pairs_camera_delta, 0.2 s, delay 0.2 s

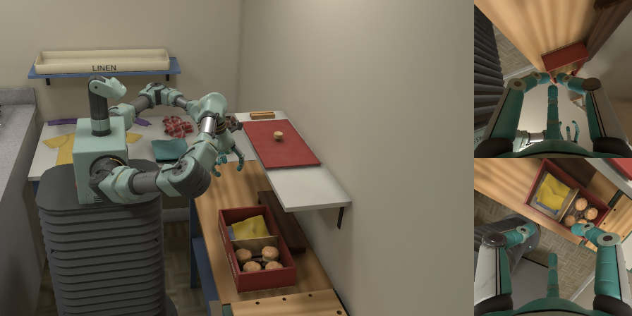R -34 29 1581, 18 80 58, 23 54 -81, 65, tips 0 -40 147, 35 21 147, -35 20 147. L -91 20 1959, 28 93 -23, 89 -16 43, 14, tips 0 15 147, 13 -7 147, -13 -8 146. Base. Camera 1156, 4 -87 -49

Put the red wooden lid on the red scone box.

R: position x=+2 y=-34 z=-20 grip=-1 thumb thumb_x=+0 thumb_y=+0 thumb_z=+0 index index_x=+0 index_y=+0 index_z=+0 middle middle_x=+0 middle_y=+0 middle_z=+0 | L: position x=+0 y=+0 z=+0 grip=-1 thumb thumb_x=+0 thumb_y=+1 thumb_z=+0 index index_x=+0 index_y=+0 index_z=+0 middle middle_x=-1 middle_y=-1 middle_z=+0 | base forward=+0 left=+0 turn_left=+0.0
